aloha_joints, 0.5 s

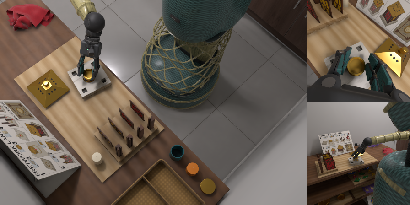R joints 108 53 80 127 67 61 58, 708 -96 88, 60 29 -75, 44 -90 0, 50. Torso joints 485. Camera 1115 535 1506, -32 -21 -92, -65 76 6
[1.879, 0.918, 1.395, 2.223, 1.165, 1.058, 1.005, 0.45, 0.485]

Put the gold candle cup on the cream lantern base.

[1.866, 0.917, 1.385, 2.225, 1.141, 1.049, 1.014, 0.35, 0.485]
